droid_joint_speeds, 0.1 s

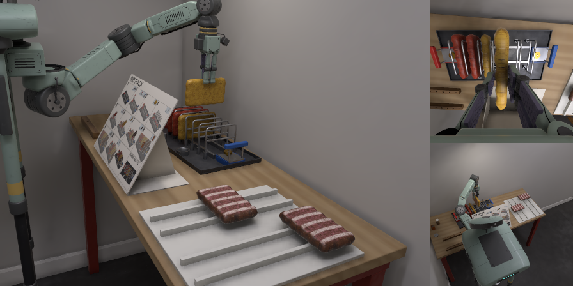R joints -27 119 77 70 66 111 -56, 755 -123 258, 0 0 -100, 10 -99 0, 25. Torso joints 613. Base. Camera 165 -1387 505, 42 84 -34, 90 -43 5

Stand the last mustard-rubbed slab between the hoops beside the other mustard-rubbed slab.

[-0.11, -0.10, 0.02, 0.19, 0.04, -0.12, -0.03, 0.86, 0.001, 0.000, 0.000, 0.00]
